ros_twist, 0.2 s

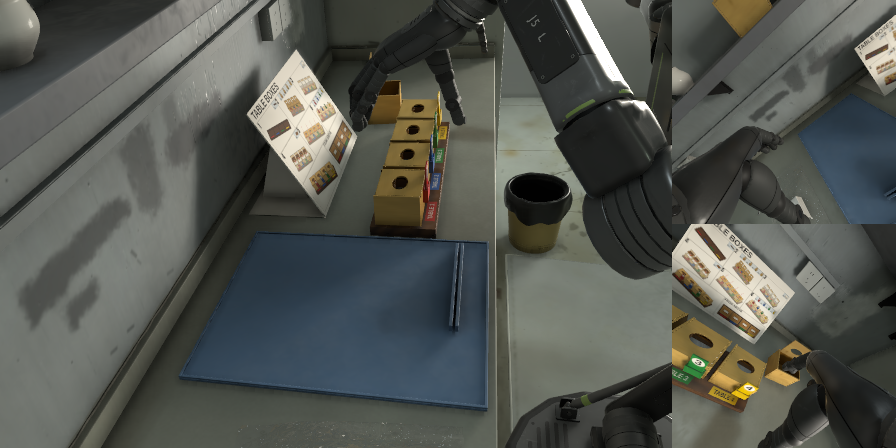R 422 -620 254, 8 -9 -99, 99 -10 9, 96, tips 15 -12 123, 23 101 126, 6 107 126, -10 40 66, -21 39 60. L 432 290 474, 0 0 -100, -100 0 0, 96, tips 15 12 123, 21 -106 124, 4 -106 125, -13 -107 122, -28 -104 102. Base. Camera 332 990 793, 24 -80 -56, -97 -23 -9

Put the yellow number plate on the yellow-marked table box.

finished: true
